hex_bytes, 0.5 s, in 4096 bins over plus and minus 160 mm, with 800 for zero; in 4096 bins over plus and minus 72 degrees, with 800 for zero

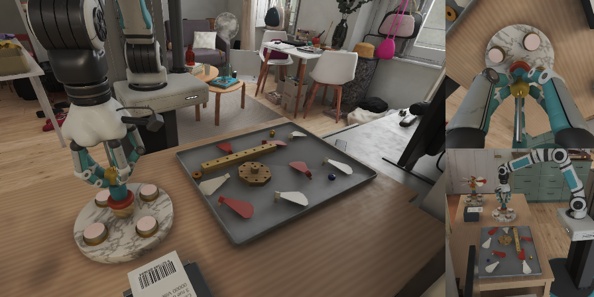R -198 293 345, 0 100 0, -88 0 -48, 28, tips 0 -22 146, 21 -7 147, 13 18 146, -13 18 147, -21 -7 146. Base. Camera 431, 2 56 83, 100 -3 0

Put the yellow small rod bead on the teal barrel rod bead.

7FD7FF824800800800EAA8007C48188507E683282483D8287CD83D82F7C77F6826800800800
